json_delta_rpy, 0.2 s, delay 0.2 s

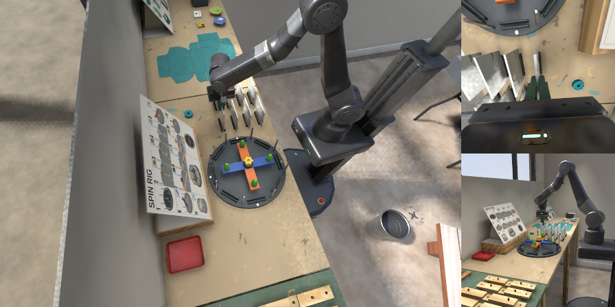R 511 -226 142, 0 0 -100, 100 -8 0, 4. Base. Camera 692 405 917, -17 -45 -88, -95 31 2

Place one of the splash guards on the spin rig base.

{"arm": {"position": {"x": 12.9, "y": 30.2, "z": 29.7}, "grip": 0.00}}
